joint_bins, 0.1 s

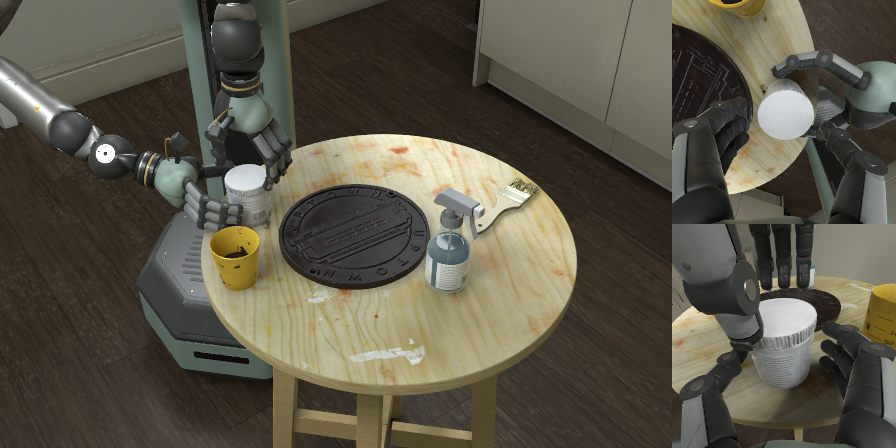R joints 49 27 -85 92 -12 14 137, 473 175 796, 5 97 -22, 100 -6 -1, 86, tips 0 -53 145, 23 51 147, 0 51 147, -23 51 146. L joints 119 37 -126 118 -62 12 -119, 469 190 863, 0 -3 -100, -27 -96 2, 85, tips 0 52 145, 23 -50 147, 0 -50 147, -23 -50 147. Torso joints 651. Camera 1511 542 1655, -75 -15 -65, -18 98 -2

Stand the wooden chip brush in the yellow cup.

128 136 130 135 126 130 129 176 128 128 128 128 128 128 128 128 128 128 128 128 135 133 129 129 121 134 132 170 128 128 128 128 128 128 128 128 128 128 128 128 128
